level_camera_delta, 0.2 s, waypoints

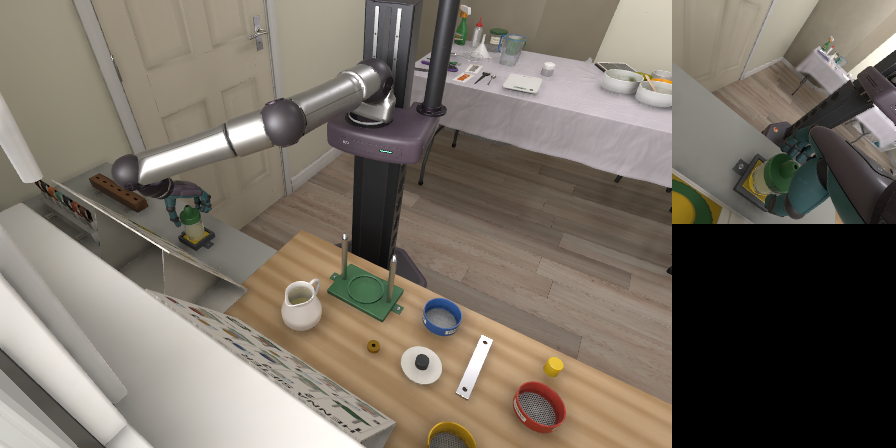R -406 678 818, 0 100 0, 50 0 87, 63, tips 14 7 124, 21 86 125, 3 85 126, -13 84 122, -27 84 110. Base. Camera 771, 0 66 75, 100 0 0

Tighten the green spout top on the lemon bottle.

R500500499500489500497t501502500i500499500m501500500r500500500l499502499 B500500500
